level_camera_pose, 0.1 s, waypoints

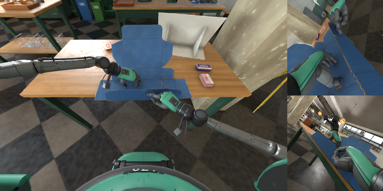R 64 449 282, -47 76 45, -55 -65 52, 0, tips 33 78 95, 26 100 125, 5 40 64, -10 38 58, -22 38 54. L -77 444 399, 1 97 24, -100 2 -7, 52, tips 15 -13 124, 21 -80 126, 4 -79 126, -12 -80 121, -28 -82 109. Base. Head 0 46. Camera 1263, 0 81 58, 100 0 0
R516612320453576545445435552000t500500500i500500500m500500500r500500500l500500500 L481611350501597524400502493052t500500500i500500500m500500500r500500500l500500500 B500500500 E500500

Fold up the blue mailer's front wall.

R515613315448570549451429550000i501503499 L480614349499597523400501492049t502500500i502505500m500501500 E499500
